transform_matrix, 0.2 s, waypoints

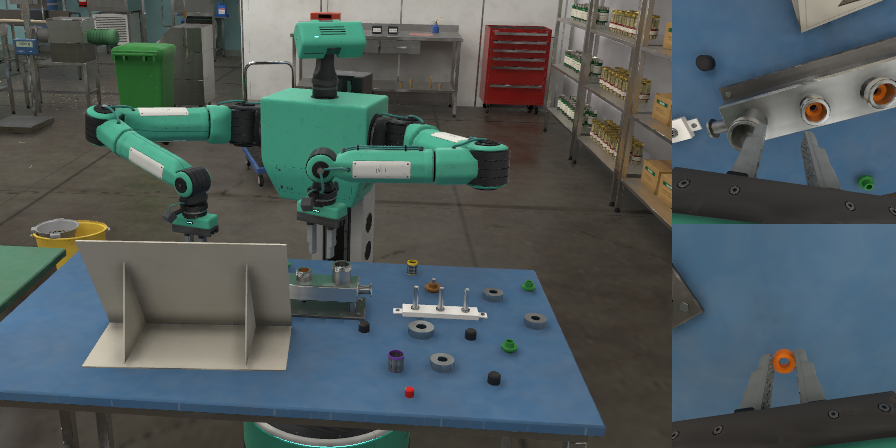R 461 -195 899, 0 1 -100, 0 -100 -1, 23. L 496 169 992, 0 0 -100, -17 -99 0, 38. Base. Camera 1953 747 1634, -88 -33 -34, -35 93 2
right matrix: 1.000 0.001 -0.001 0.461 0.001 -1.000 0.007 -0.195 -0.001 -0.007 -1.000 0.899; gripper: 0.023
left matrix: 0.985 -0.172 0.005 0.496 -0.172 -0.985 0.004 0.169 0.004 -0.004 -1.000 0.992; gripper: 0.038
base: 0.000 0.000 0.000

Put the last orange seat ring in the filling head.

right matrix: 1.000 0.000 -0.001 0.485 0.000 -1.000 -0.001 -0.155 -0.001 0.001 -1.000 0.931; gripper: 0.009
left matrix: 0.986 -0.167 0.006 0.481 -0.167 -0.986 0.001 0.224 0.006 -0.002 -1.000 0.995
base: 0.001 0.000 0.000
